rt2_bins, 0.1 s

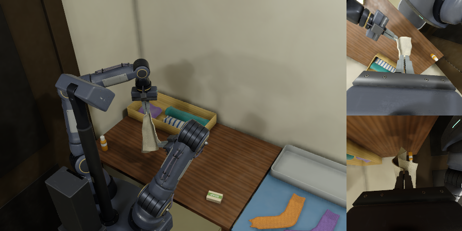R 370 -3 178, 1 90 -44, -100 1 0, 3. L 359 53 372, 1 0 -100, -55 83 0, 3. Base. Camera -607 -828 1376, 62 47 -63, 57 -82 -5

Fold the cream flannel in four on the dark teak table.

0 128 128 128 128 128 128 254 128 128 128 128 128 128 255 128 128 128
